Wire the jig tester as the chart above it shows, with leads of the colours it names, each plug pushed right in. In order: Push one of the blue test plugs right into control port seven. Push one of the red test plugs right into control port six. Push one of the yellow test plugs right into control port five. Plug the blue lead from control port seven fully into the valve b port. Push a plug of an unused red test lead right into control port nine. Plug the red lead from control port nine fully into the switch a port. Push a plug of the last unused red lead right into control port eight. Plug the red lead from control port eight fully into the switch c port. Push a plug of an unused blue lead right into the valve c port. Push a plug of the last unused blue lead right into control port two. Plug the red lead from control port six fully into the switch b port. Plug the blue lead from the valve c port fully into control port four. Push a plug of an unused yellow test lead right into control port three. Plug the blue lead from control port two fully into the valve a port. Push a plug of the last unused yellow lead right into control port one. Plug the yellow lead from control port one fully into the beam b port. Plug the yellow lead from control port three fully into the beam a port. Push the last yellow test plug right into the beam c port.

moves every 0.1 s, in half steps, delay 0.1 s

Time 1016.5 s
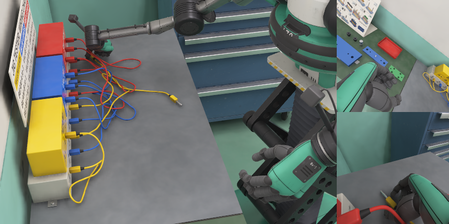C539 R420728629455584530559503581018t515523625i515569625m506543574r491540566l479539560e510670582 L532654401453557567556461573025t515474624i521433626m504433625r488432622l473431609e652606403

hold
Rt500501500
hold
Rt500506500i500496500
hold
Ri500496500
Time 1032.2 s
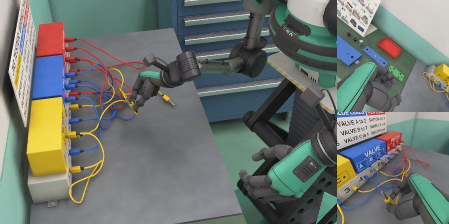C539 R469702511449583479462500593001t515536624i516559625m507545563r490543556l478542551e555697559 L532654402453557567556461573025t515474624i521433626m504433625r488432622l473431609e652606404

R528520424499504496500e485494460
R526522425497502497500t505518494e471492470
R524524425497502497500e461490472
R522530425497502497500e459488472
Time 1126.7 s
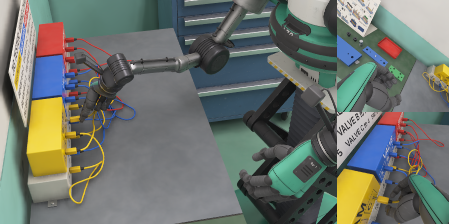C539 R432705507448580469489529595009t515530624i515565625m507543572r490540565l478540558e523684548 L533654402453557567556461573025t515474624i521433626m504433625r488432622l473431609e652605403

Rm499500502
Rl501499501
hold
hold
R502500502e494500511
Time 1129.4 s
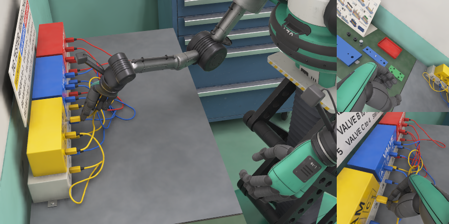C539 R432705507449580469488529595000t514540624i517555626m507543572r490540563l479539557e522683551 L533654402453557567556461573025t515474624i521433626m504433625r488432622l473431609e652605403

R485500497
R483498498m500500498r500501499
R479500497
R476500495
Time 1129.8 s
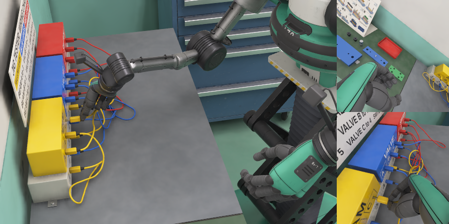C539 R431705507449580469488529595000t513540624i516555626m506544569r490541561l479540555e521683551 L533654402452557567556461573025t515474624i521433626m504433625r488432622l473431609e652605403

R474500495
R470500494
R468500495
R466500495
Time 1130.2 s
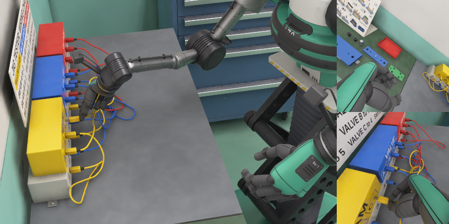C539 R430704507449581469488529595000t513540624i516555626m506544568r490541561l479540555e520681549 L534654402452557567556461573025t515474624i521433626m504433625r488432622l473431609e652605403

hold
hold
hold
hold
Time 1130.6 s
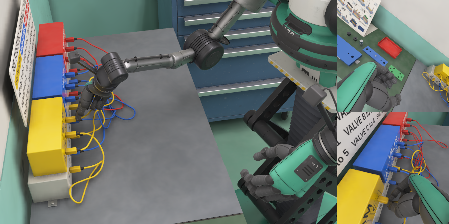C539 R428704507450581469488529595000t513540624i516555626m506544568r490541561l479540555e519681549 L533654402452557567556461573025t515474624i521433626m504433625r488432622l473431609e652605403

R494500499
R504500501500500500500t503501499i501497498m500500501
R507500503t502491501i500507500m500500502r500500502l500500502
R509496502t501483501i499516500m500499504r499500503l500500503
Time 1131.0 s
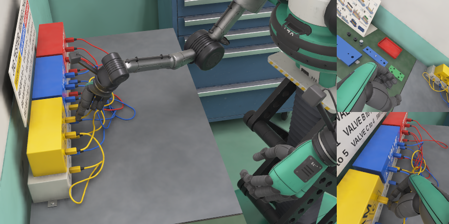C539 R428704507449580469488529595000t514540624i517555626m506544568r490541561l479540555e520682550 L533654401453557567556461573025t515474624i521433626m504433625r488432622l473431609e652605403

R522484505t500481501i498518501m500499504
R539468508t500488500i499512500r500500502
R558454512504496501500m500501502r500500502l500500501e516516525
R569446515509492504500e516516533
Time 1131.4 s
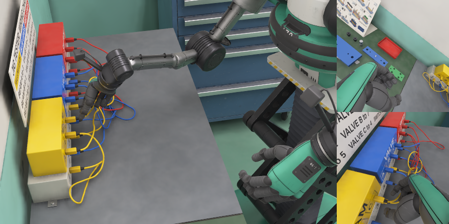C539 R433701508449581469488529595020t515522625i515572626m506543573r490541564l478540558e522683551 L532654401453557567556461573025t515474624i521433626m504433625r488432622l473431609e652605403

R569454536513490503500m500501501r500499501e521518549
R562462560513490503500r500499501l501499501e524516562
R549466581513492503500
R537466592513492503500
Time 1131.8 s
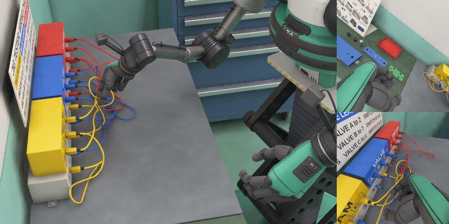C539 R446692514449581472481522596022t515521624i515573625m506544574r490540566l478540559e526687561 L532654401453557567556461573025t515474624i521433626m504433625r488432622l473431609e652605403

R529466596513490503500e534510568
R528466598513490503500e538508569
R528466598513490505500
R526466597513492505500
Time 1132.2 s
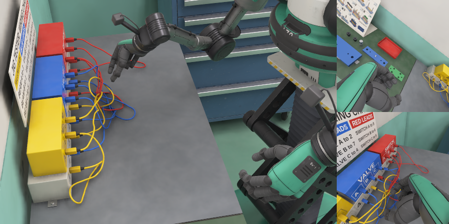C539 R453685533449582475474513596022t515521624i515573625m506544574r490540566l479539560e532689575 L532654402453557567556461573025t515474624i521433626m504433625r488432622l473431609e652605403

R525466595513492503500
R524468589513492503500
R520472573511492504500
R516480556509494502500e529484547
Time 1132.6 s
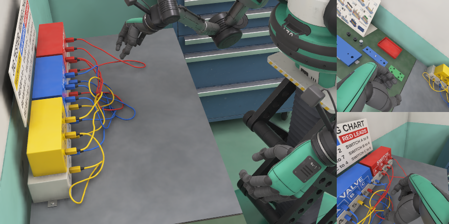C539 R458679552448583478467504594022t515521624i515573625m506544574r490540566l479539560e540687591 L532654402453557567556461573025t515474624i521433626m504433625r488432622l473431609e652606403

R509488531
hold
hold
hold
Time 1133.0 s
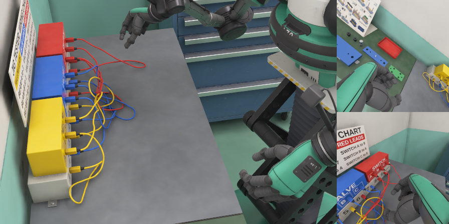C539 R461676560448583479464501593022t515521624i515573625m506544574r490540566l479539560e544685597 L533654402453557567556461573025t515474624i521433626m504433625r488432622l473431609e652605403

hold
hold
hold
hold
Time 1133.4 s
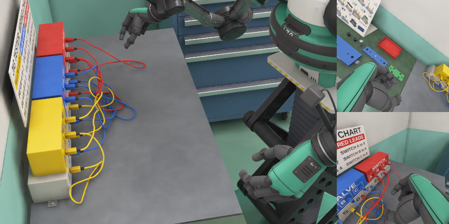C539 R460676560448583480465501594022t515521624i515573625m506544574r490540566l479539560e544685597 L533654401453557567556461573025t515474624i521433626m504433625r488432622l473431609e652605403

hold
hold
hold
hold
